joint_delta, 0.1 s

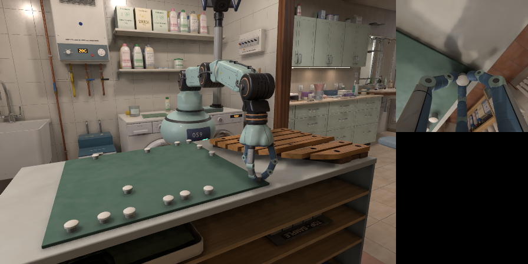R joints 9 77 22 0 73 -9, 719 -119 27, 6 -2 -100, 100 0 6, 20, tips 0 -17 146, 17 10 146, -16 9 145. Torso joints 317. Base. Camera 1203 -534 294, -88 42 -21, 43 90 -3

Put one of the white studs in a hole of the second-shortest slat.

R499485512500504501485t500513493i482489490m516490490 B500500500
